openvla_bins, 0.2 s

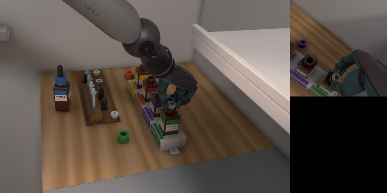R 69 15 758, -9 77 63, 91 -19 37, 16, tips 15 30 124, 24 60 126, 6 61 125, -10 43 56, -22 42 51. Base. Camera 534, 7 -84 -53

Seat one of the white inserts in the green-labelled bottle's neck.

128 128 128 128 128 128 4 128 128 128 128 129 128 128 128 128 128 128 128 128 128 128 128 128 128
